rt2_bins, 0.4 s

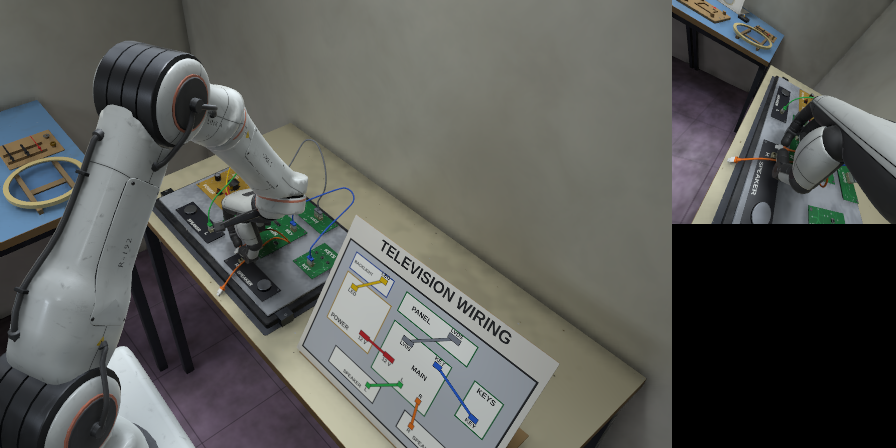R 502 382 59, -7 5 -100, 16 99 4, 0, tips 25 52 154, 26 79 157, 9 64 89, -15 61 79, -31 59 72. Base. Camera 87 -459 967, 46 58 -67, 78 -62 0

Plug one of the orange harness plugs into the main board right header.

0 121 128 121 134 188 130 255 128 128 128 128 128 128 128 128 128 128 128 128 128 128 128 128 128 128
